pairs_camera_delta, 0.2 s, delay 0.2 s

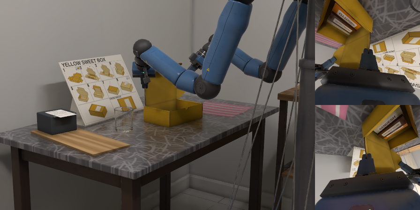R 130 -132 2260, -66 75 7, 13 20 -97, 2. L -54 -89 2061, 2 60 80, -100 0 3, 2. Base. Camera 1271, 1 -98 -21

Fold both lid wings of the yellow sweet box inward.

R: position x=-5 y=+5 z=-22 rotation rx=+0.3 ry=+30.3 rz=+5.8 grip=-2 | L: position x=+21 y=-1 z=+7 rotation rx=-0.2 ry=-30.2 rz=-6.3 grip=-2 | base forward=+0 left=+0 turn_left=+0.0
